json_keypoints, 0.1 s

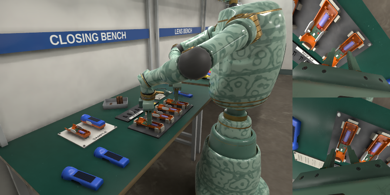R 343 -18 67, 4 -15 -99, -19 97 -15, 37. L 442 270 53, 3 -14 -99, -19 97 -15, 37. Base. Camera 248 1013 452, 25 -90 -35, -97 -25 -5
{"right": {"points": [338.2, -0.3, 185.6, 348.2, -46.0, 71.5, 337.4, 9.3, 62.7]}, "left": {"points": [438.6, 287.1, 171.5, 437.0, 297.4, 48.6, 447.5, 242.1, 57.1]}, "base": [0.0, 0.0, 0.000]}

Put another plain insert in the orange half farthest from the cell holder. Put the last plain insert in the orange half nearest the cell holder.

{"right": {"points": [341.2, -0.9, 187.3, 352.1, -46.3, 73.2, 339.2, 8.5, 64.4]}, "left": {"points": [439.3, 286.1, 175.2, 437.7, 296.6, 52.4, 448.3, 241.2, 60.7]}}
